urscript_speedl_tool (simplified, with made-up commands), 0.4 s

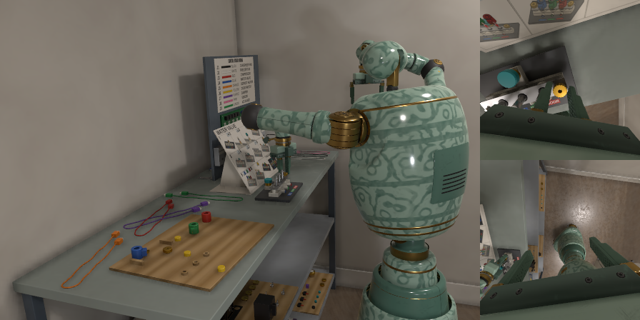R 538 205 1818, 0 100 0, 100 0 -5, 110. L 159 472 1702, 0 100 1, 78 -1 62, 30. Base. Camera 537, -1 23 97, 100 6 0

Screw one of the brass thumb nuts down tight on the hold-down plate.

right: speedl(in_tool([0.000, 0.000, 0.000, 0.00, 0.00, 0.00]), a=5)
right: rq_move(0)
left: speedl(in_tool([-0.003, -0.002, -0.003, -0.01, -0.01, 0.74]), a=5)
left: rq_move(254)
set_base([0.000, 0.000, 0.000])
